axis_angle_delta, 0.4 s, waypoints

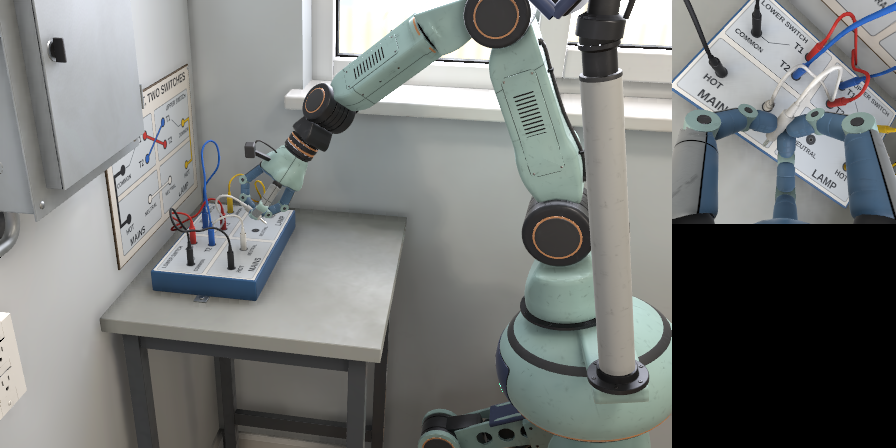R 530 -25 908, 56 19 -81, 21 -98 -8, 7, tips 0 -15 132, 8 7 131, -6 6 132. Base. Camera 167 1156 1465, 15 -89 -43, -99 -17 1

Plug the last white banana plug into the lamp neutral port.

position: 3.9 -3.9 -0.4; rotation: -0.35 -0.57 0.74 22.0; gripper: 0.0; thumb: 0.0 0.9 -0.5; index: -0.1 -0.8 -0.4; middle: 0.3 -1.2 -0.7
